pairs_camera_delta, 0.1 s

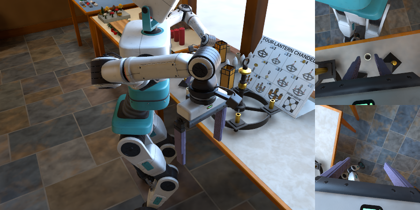R 118 116 779, 5 81 59, -79 39 -47, 128. L 186 -121 1595, -33 86 40, -44 -51 74, 52. Base. Camera 1701, -5 -81 -59

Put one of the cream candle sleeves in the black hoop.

R: position x=+0 y=+0 z=+0 | L: position x=-4 y=+16 z=+10 rotation rx=-0.4 ry=-0.1 rz=+0.2 | base forward=+0 left=+0 turn_left=+0.0
